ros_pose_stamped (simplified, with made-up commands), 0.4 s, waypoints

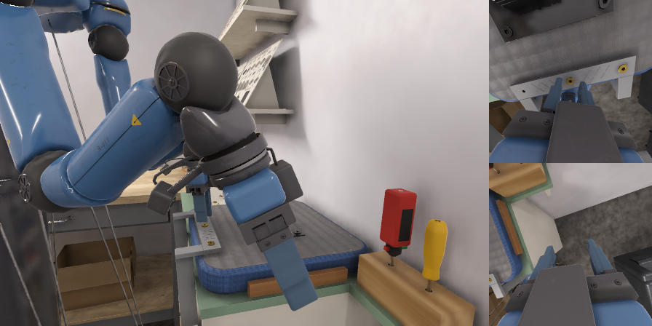R 549 -459 200, 42 4 -91, 10 -99 0, 64. L 404 -19 101, 9 -2 -100, -19 -98 0, 33. Base. Camera 491 -733 368, 3 98 -17, 100 -3 1
right_pose: {position: {x: 0.5486, y: -0.4587, z: 0.2001}, orientation: {x: -0.975, y: -0.051, z: -0.217, w: 0.011}}
right_gripper: {position: 0.0642}
left_pose: {position: {x: 0.4036, y: -0.0190, z: 0.1008}, orientation: {x: 0.995, y: -0.094, z: 0.046, w: 0.006}}
left_gripper: {position: 0.0327}
base: {forward: 0.0000, left: 0.0000, turn_left: 0.000}

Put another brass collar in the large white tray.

right_pose: {position: {x: 0.5488, y: -0.4588, z: 0.2000}, orientation: {x: -0.974, y: -0.054, z: -0.218, w: 0.012}}
left_pose: {position: {x: 0.4053, y: -0.0189, z: 0.0808}, orientation: {x: 0.994, y: -0.096, z: 0.044, w: 0.006}}
base: {forward: 0.0003, left: -0.0002, turn_left: 0.000}
